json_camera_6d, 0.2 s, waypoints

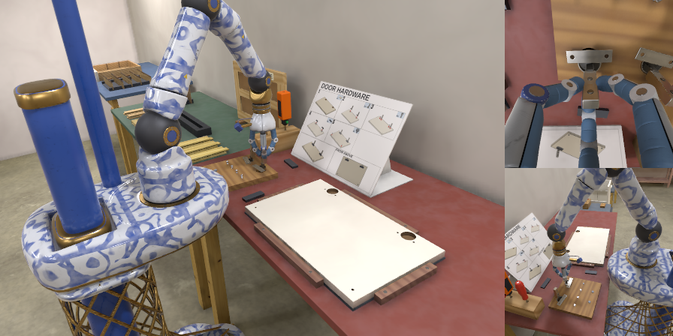R 41 -51 1322, 7 90 43, 2 -43 90, 13, tips 0 -14 146, 15 9 147, -10 6 146. Base. Camera 610, -8 -90 -43
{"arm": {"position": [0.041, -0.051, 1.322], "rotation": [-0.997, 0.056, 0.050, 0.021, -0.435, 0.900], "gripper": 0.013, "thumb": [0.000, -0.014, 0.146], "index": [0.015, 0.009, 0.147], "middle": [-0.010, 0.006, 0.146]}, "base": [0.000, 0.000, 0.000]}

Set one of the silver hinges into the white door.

{"arm": {"position": [0.053, -0.063, 1.300], "rotation": [-0.997, 0.056, 0.049, 0.020, -0.433, 0.901], "gripper": 0.000, "thumb": [0.000, -0.005, 0.142], "index": [0.003, 0.000, 0.140], "middle": [-0.001, 0.000, 0.140]}, "base": [0.000, 0.000, 0.000]}
